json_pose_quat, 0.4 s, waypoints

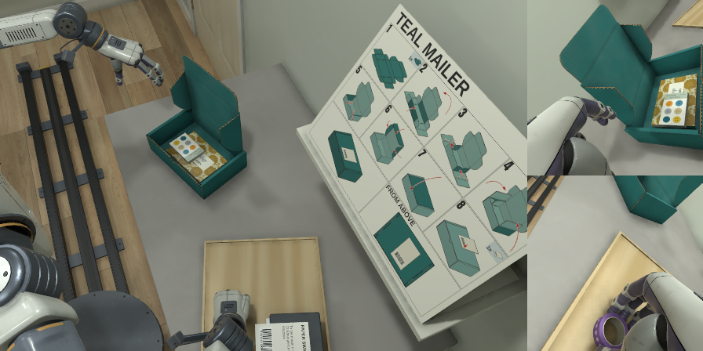R 323 -364 21, 0 0 -100, 62 78 0, 35, tips 15 20 124, 21 70 126, 4 70 125, -13 64 122, -28 65 109. L 538 250 179, 11 -14 -98, -64 75 -18, 96, tips 15 12 123, 23 -105 124, 6 -106 126, -10 -41 66, -21 -39 60. Base. Camera 170 -659 1096, 37 41 -83, 74 -67 0
{"right": {"position": [0.323, -0.364, 0.021], "rotation": [0.001, 0.330, 0.944, -0.001], "gripper": 0.035, "thumb": [0.015, 0.020, 0.124], "index": [0.021, 0.070, 0.126], "middle": [0.004, 0.070, 0.125], "ring": [-0.013, 0.064, 0.122], "little": [-0.028, 0.065, 0.109]}, "left": {"position": [0.538, 0.250, 0.179], "rotation": [0.030, -0.343, 0.935, -0.083], "gripper": 0.096, "thumb": [0.015, 0.012, 0.123], "index": [0.023, -0.105, 0.124], "middle": [0.006, -0.106, 0.126], "ring": [-0.010, -0.041, 0.066], "little": [-0.021, -0.039, 0.060]}, "base": [0.000, 0.000, 0.000]}

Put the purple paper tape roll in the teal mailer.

{"right": {"position": [0.323, -0.364, 0.034], "gripper": 0.020, "thumb": [0.018, 0.047, 0.116], "index": [0.020, 0.053, 0.121], "middle": [0.004, 0.061, 0.122]}, "left": {"position": [0.538, 0.249, 0.179], "index": [0.023, -0.106, 0.124], "middle": [0.007, -0.106, 0.126]}}
